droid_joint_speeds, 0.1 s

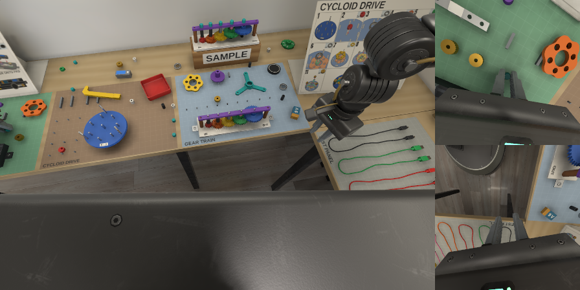R joints 101 47 -117 134 -72 -7 58, 380 -300 121, 0 0 -100, 89 45 0, 24. L joints 77 68 -115 48 -43 16 106, 472 763 15, 23 10 -97, 41 -91 0, 13. Torso joints 777. Base. Camera 111 -1 631, 42 0 -91, -1 -100 0

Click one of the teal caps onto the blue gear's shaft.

[0.00, 0.01, 0.00, 0.01, 0.00, -0.01, 0.00, 0.78, 0.30, 0.18, 0.03, 0.27, -0.27, -0.17, -0.09, 1.00, 0.000, 0.000, 0.000, 0.00]
